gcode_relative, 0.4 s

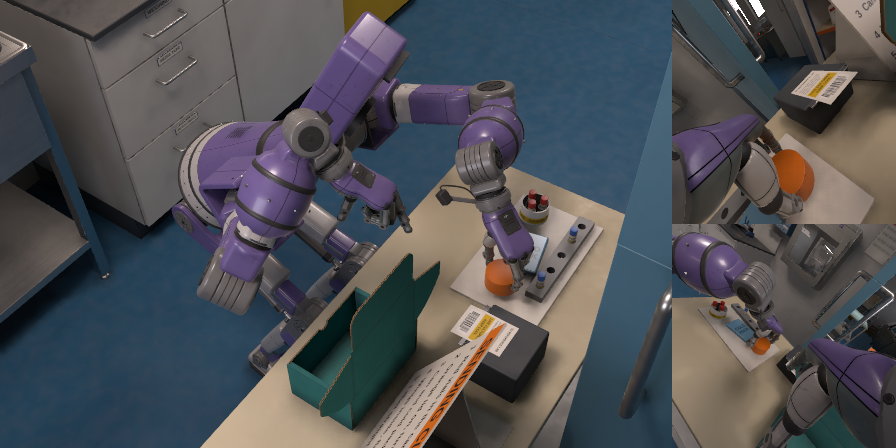R 449 -204 210, 0 0 -100, 94 34 0, 72, tips 15 -12 123, 16 106 124, 6 44 74, -10 40 66. L 635 -61 52, 0 0 -100, -94 34 0, 37, tips 14 -11 125, 15 -82 125, 6 -44 68, -10 -41 60. Base. Camera 1036 -1003 1275, -44 52 -73, 80 60 -6

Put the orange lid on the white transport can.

T1 G91 G1 X0.0 Y0.0 Z0.0 A0.0 B0.0 C0.0 S71.8
T2 G91 G1 X-5.2 Y26.7 Z51.3 A-0.1 B0.0 C5.6 S21.9
T2 M100 (middle) 0.0 0.0 -3.2
T2 M100 (ring) 0.0 -1.0 -1.4
